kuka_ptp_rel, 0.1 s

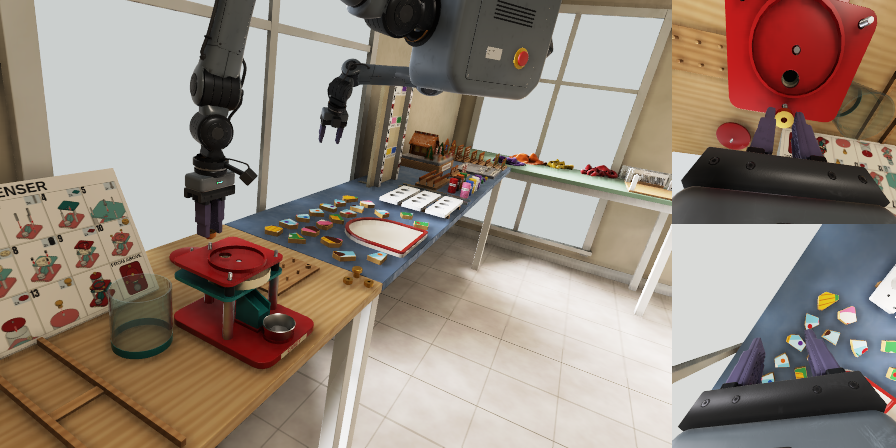R joints 65 -5 -65 46 -72 -54 -43, 626 27 280, 36 -10 -93, -25 -97 0, 57. L joints 10 109 -99 104 -2 5 117, 28 639 195, 0 0 -100, -50 86 -1, 26. Torso joints 769. Base. Camera -811 861 550, 79 -50 -35, -49 -86 12

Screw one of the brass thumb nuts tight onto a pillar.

L: PTP_REL {A1 -0.02, A2 -0.33, A3 0.01, A4 -0.44, A5 -0.12, A6 0.43, A7 0.04}
L: GRIP(13.6)
